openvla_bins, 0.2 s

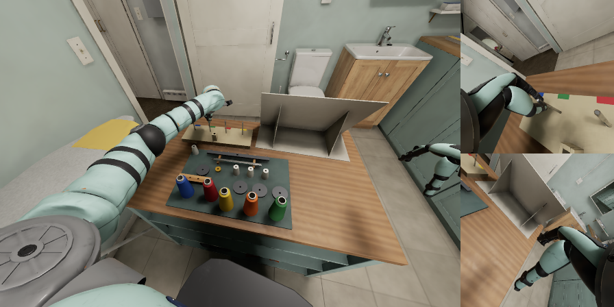R 440 48 364, 5 66 75, 21 -74 64, 81, tips 13 -10 103, 18 89 104, 3 90 105. L -110 -169 772, 2 61 80, 60 63 -49, 0, tips 12 -31 104, 13 -47 106, 5 -37 61. Base. Camera 558, -5 -67 -74

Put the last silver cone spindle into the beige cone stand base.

128 128 128 128 128 128 255 128 128 128 128 128 128 128 128 128 128 129 129 128 128 128 0 128 128 128 128 128 128 128 128 128 128 128 128
